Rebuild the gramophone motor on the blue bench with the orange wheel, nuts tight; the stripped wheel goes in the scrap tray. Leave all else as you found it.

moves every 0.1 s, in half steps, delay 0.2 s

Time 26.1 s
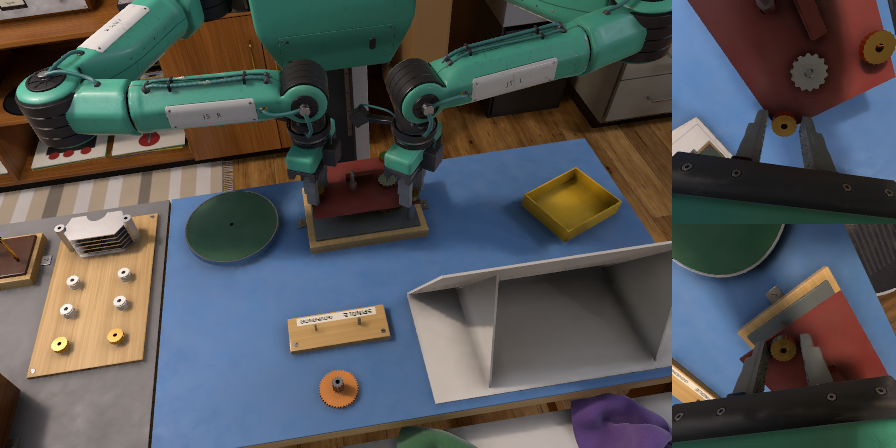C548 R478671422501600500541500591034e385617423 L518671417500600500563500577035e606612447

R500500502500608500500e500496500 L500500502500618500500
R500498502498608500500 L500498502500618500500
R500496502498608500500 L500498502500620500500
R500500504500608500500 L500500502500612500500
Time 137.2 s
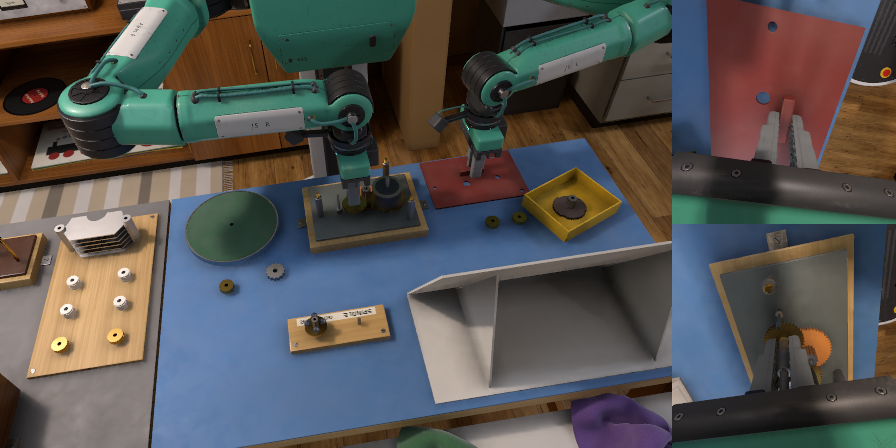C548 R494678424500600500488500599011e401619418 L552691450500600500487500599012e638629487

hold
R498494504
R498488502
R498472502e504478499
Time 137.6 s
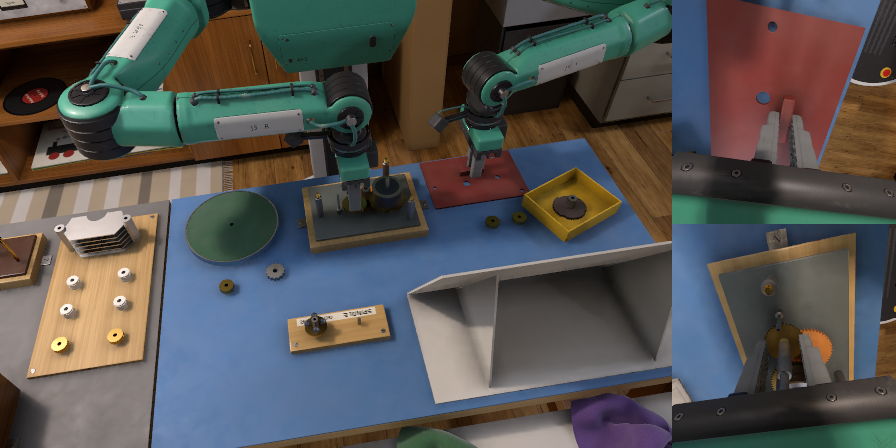C548 R494678424501600500488500599032e400620418 L552691450500600500487500599012e638629487

R500452502 Le499494496
R500432502
R498416500
R497418496500500500521 L498498502
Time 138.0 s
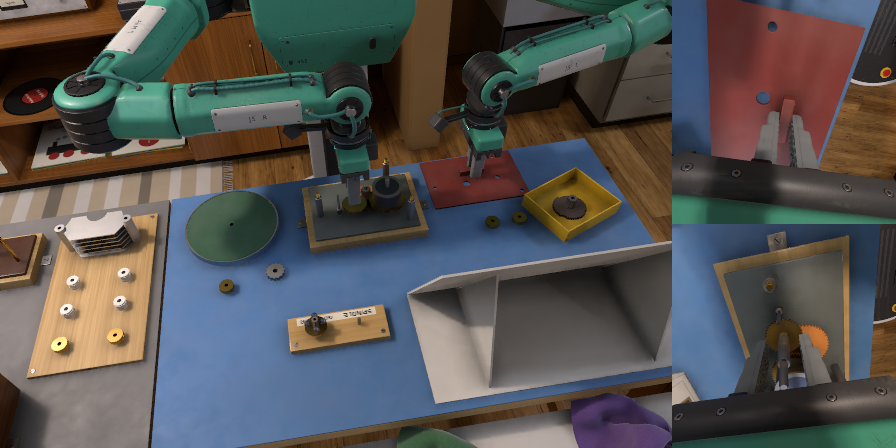C548 R494673424501600500488500599032e400615418 L552691450500600500487500599012e638629486

R495428489
R490452470
R481476441
R474492414
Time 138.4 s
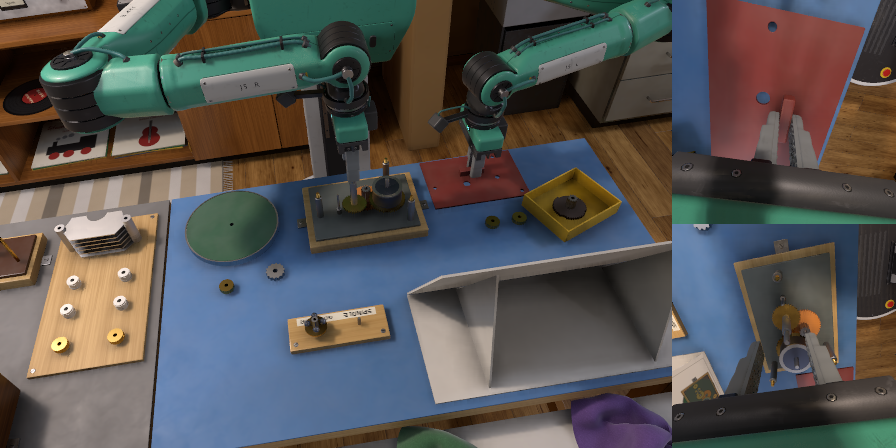C548 R493654422501600500487500599053e399606419 L553691450500600500487500599012e638628486

R469498393
R464500383
R463504378e498504500
R465518379e508504497
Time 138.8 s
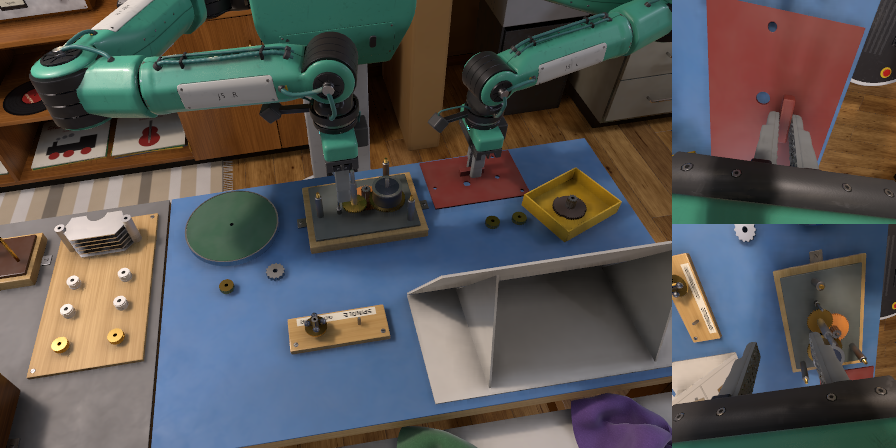C548 R489653405501600500487500599053e396607420 L553691450500600500487500599012e638628486

R466538381498500502500
R467560391
R473576410
R480578435498500500500
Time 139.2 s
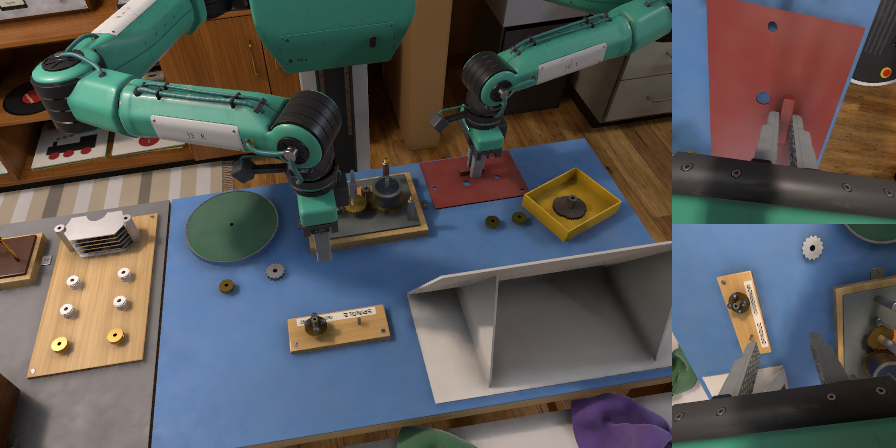C548 R481657379501600501487499599053e397609419 L552691450500600500487500599012e638628486

R488564466
R496544487
R498524498
R500510502
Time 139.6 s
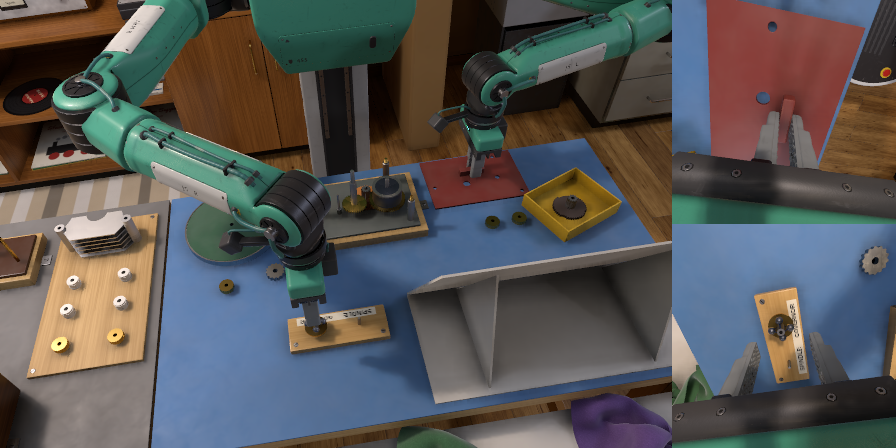C548 R477672364501600501487499599053e400617418 L552691450500600500487500599012e638628486

hold
hold
hold
R498504502e504494499
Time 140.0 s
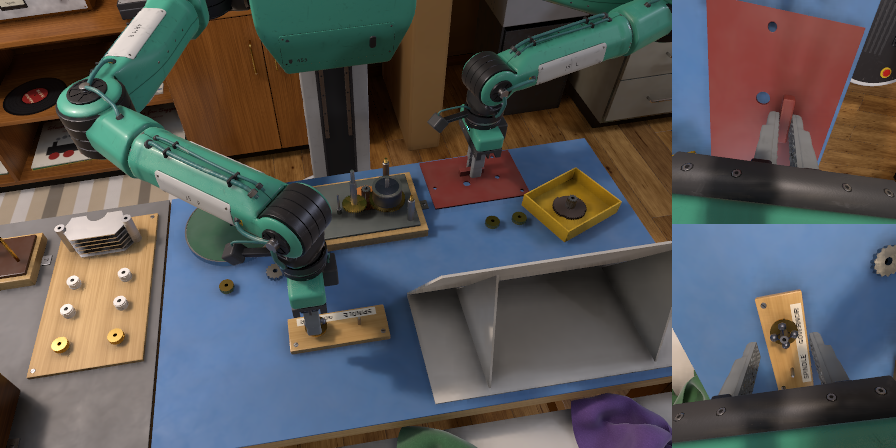C548 R477676363501600500487500599053e400619418 L552691450500600500487500599012e638628486

R500512502e506498499
R500524502e504514500
R500534502
R498538502
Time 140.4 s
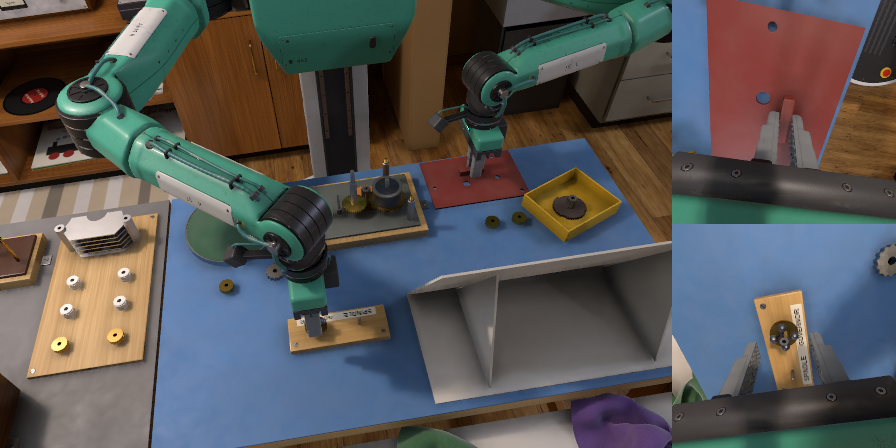C548 R477679363501600500487500599053e401619418 L552691450500600500487500599012e638628486

R498528502
R498518502
R498506502
hold
